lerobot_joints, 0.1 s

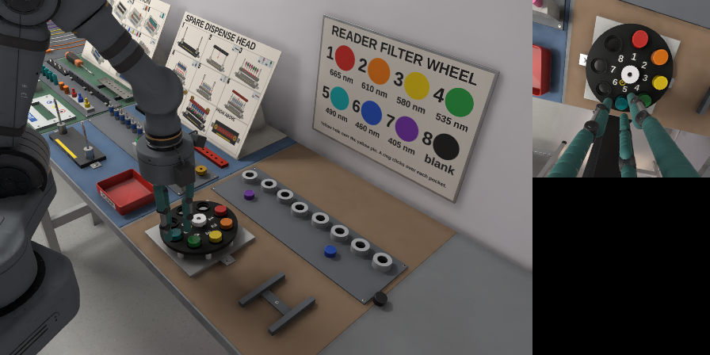R joints -28 74 10 136 -10 40 87, 368 -104 64, 0 0 -100, 59 -81 0, 35. Torso joints 729. Base. Camera -197 -570 705, 73 35 -59, 44 -90 3
{"j1.pos": -27.8, "j2.pos": 74.1, "j3.pos": 10.4, "j4.pos": 135.5, "j5.pos": -10.3, "j6.pos": 39.6, "j7.pos": 87.4, "grip.pos": 27, "t1.pos": 728.8, "forward.pos": 0.0, "left.pos": 0.0, "turn_left.pos": 0.0}

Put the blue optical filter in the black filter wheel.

{"j1.pos": -25.0, "j2.pos": 72.2, "j3.pos": 10.4, "j4.pos": 131.4, "j5.pos": -11.7, "j6.pos": 44.5, "j7.pos": 85.2, "grip.pos": 29, "t1.pos": 728.8, "forward.pos": 0.0, "left.pos": 0.0, "turn_left.pos": 0.0}
